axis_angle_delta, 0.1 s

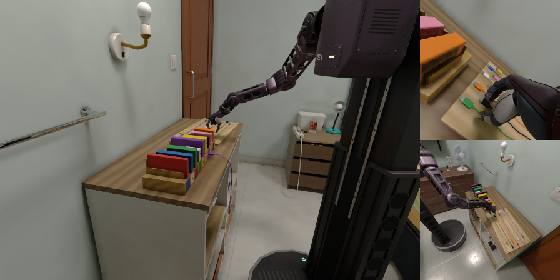R 386 -518 849, 1 1 -100, 91 -42 0, 26, tips 13 20 105, 20 59 105, 6 59 105, -9 34 55, -18 33 50. Base. Camera 494 637 1214, -7 -94 -34, -100 7 3

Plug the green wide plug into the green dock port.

position: 0.2 0.4 -0.8; rotation: 0.98 -0.19 -0.07 0.8; gripper: 2.6; thumb: 0.0 0.0 0.0; index: 0.0 0.0 0.0; middle: 0.0 0.0 0.0; ring: 0.0 0.0 -0.1; little: 0.0 0.0 0.0
base: 0.0 0.0 0.0
